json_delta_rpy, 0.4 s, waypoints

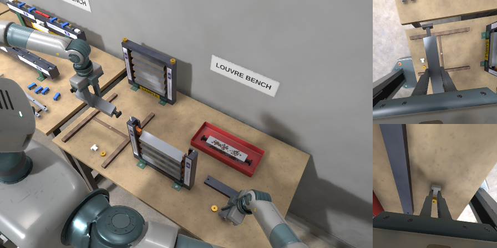R 454 -376 784, 0 37 -93, -100 0 0, 15. L 486 299 1026, 0 0 -100, 100 0 0, 35. Base. Camera 0 -437 1902, 54 31 -79, 53 -84 3

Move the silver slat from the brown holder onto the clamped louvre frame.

{"right": {"position": {"x": 0.0, "y": -0.3, "z": -0.2}, "rotation": {"roll": -0.3, "pitch": 0.0, "yaw": -0.2}, "grip": 0.00}, "left": {"position": {"x": 0.9, "y": -56.4, "z": 86.8}, "rotation": {"roll": 0.2, "pitch": 0.2, "yaw": 0.5}, "grip": 0.00}, "base": {"forward": -0.2, "left": 0.4, "turn_left": 0.0}}
